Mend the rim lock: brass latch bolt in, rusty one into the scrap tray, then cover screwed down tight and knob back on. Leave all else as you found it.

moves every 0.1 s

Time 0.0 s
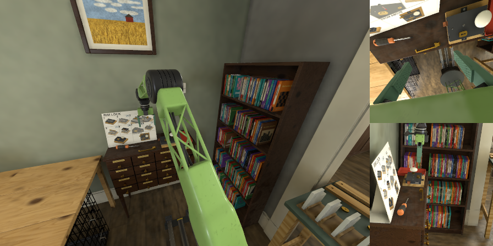C526 R425615469500600500596500529104e479523371

hold
R500498500
R500491500e500491500
R500482500e500482500
R500475500e500477500
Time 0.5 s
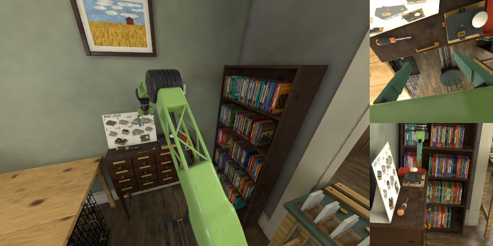C526 R425614469500600500596500529104e479524371

R500475500e500478499
R500477500e500479499
R500479500e500479500
R500479500e500479500
R500481500e500480500
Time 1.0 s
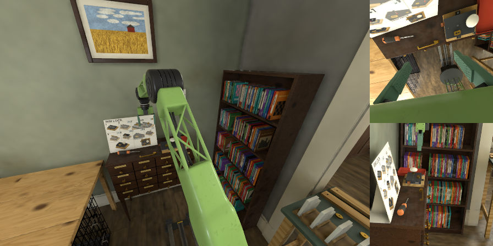C526 R425613469500600500596500529104e480523371

R500486500e499481501
hold
hold
hold
hold
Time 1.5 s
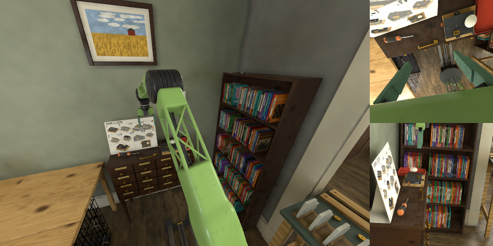C526 R425615469500600500596500529104e479523371

hold
B500500502
B498500512
B495500530
B492500547
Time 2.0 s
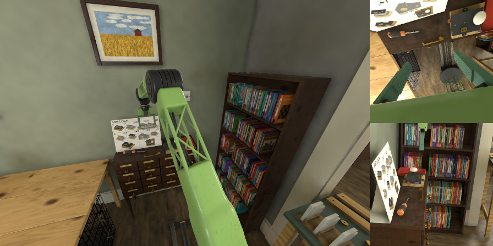C526 R425615469500600500596500529104e481523373

B491500556
B491501556
B493501547
B495500531
hold
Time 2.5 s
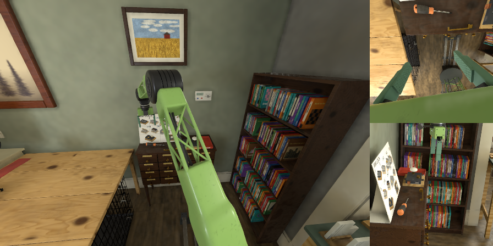C526 R425614469500600500596500529104e480523372

hold
hold
hold
hold
hold
R511505505500498500472
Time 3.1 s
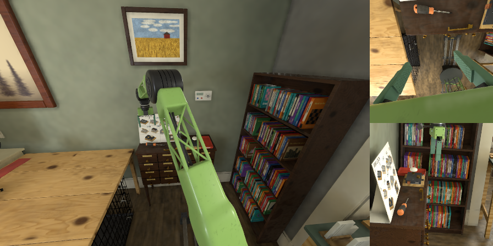C526 R425615469500600500596500529104e479523371

R524511510501496501500
R536517515502490503500
R541519517502485504500
R544520519503482504500
R545520519503482504500
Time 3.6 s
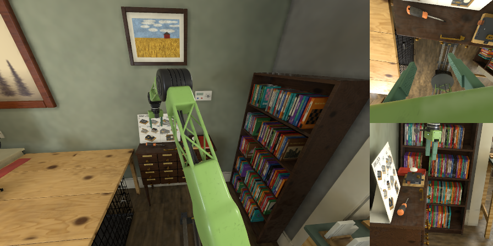C526 R443623477495600503587503548076e490522375

R545519518503482505500
R545519519503481505500
R545519519504481504500
R544519518504482504500
R544520518503482505500
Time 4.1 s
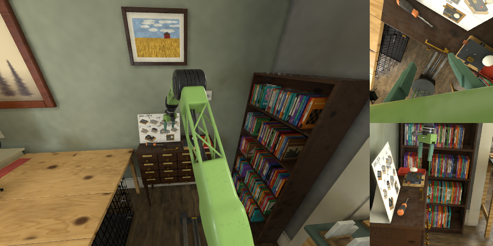C526 R467633487485599505565506575076e505523383

R545520518503481505500
R545520518503481504500
R544519518503482504500
R544520518503482505500
R544520518503482505500
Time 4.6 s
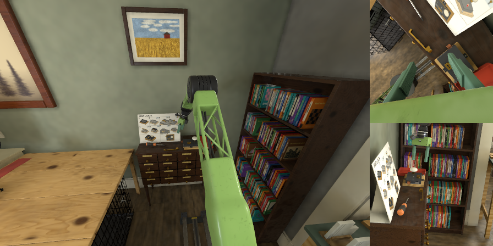C526 R491644497475597503535506593076e521530393

R544520517504481504500
R544522517504481504500
R544522517503482505500
R542523517503483505500
R535523514502486503500
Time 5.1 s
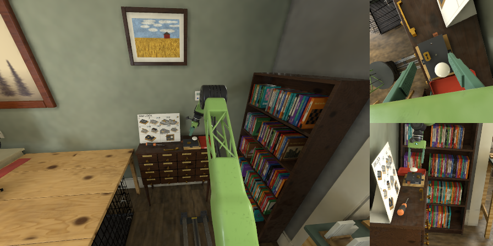C526 R514656506466594499501502600076e537543404

R527520510502491502500
R516516506501495501500
R508510502
R502505501
R501502500
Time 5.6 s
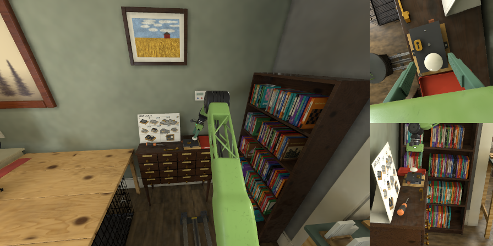C526 R522663509464593497492500600076e542549409

hold
hold
hold
R500508501
R500517501
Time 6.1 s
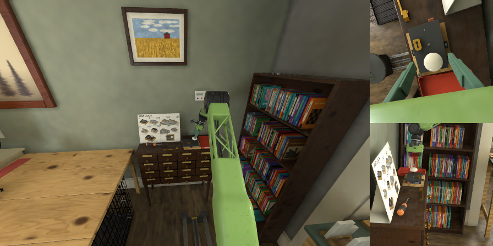C526 R523666509464593497492500600076e542550410

R500523501
R500522500
R500518500
R500512501
R500505500
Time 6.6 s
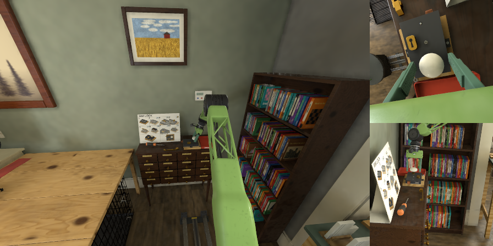C526 R523675509464593497492500600076e542555413

R500501500
hold
R500500500500501500460
R500500500500501500460
R500500500500500500460
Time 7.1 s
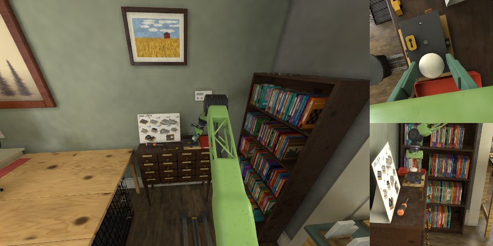C526 R523675509464593497493500600060e542555413

R500500500500500500460
R500500500500500500460
R500500500500500500490
R500500500500500500490
R500500500500500500490
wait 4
R500494500
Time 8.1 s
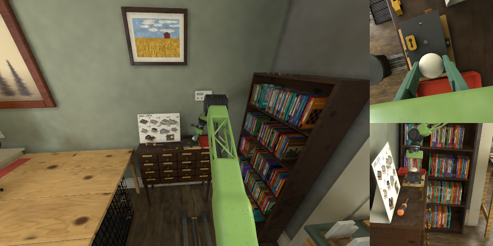C526 R523675509464593497493500600050e542555413

R500487500
R500479500
R500476500
R498474500
R492475499500500497500
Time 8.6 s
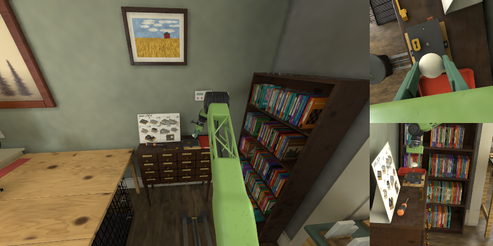C526 R522665509464593497493500600050e542550409

R478483498501500489500
R462494496502500480500
R454504495502500475500
R453509495502500473500
R454513495502500473500
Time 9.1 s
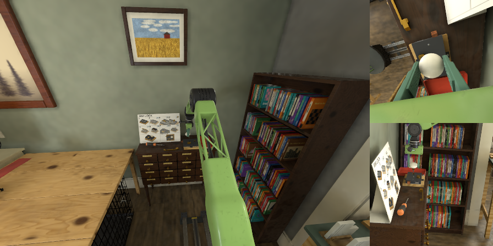C526 R504662507497600500493500600050e519546406

R454515495502500472500
R455517495502500472500
R455519496502500472500
R457522496502500472500
R459526496503500473500
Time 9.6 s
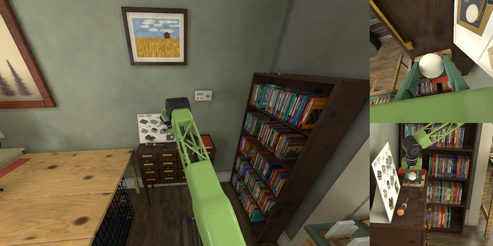C526 R481671505545589503493500600050e487560407

R467531497502500476500
R477532498502500480500
R488526499501500488500
R495517499
R500509500
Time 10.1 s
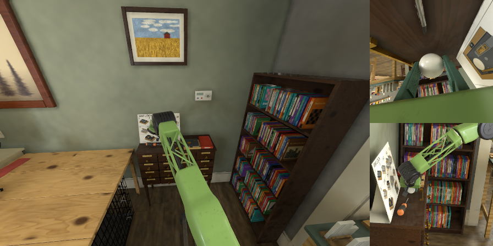C526 R470685504568573505493500600050e469580410

R500507500
hold
hold
hold
R500500500500500500517
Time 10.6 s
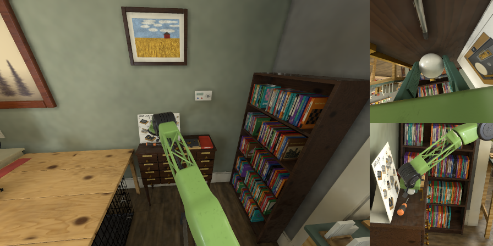C526 R470687504568573505493500600050e469581411

hold
hold
hold
hold
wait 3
R497493499
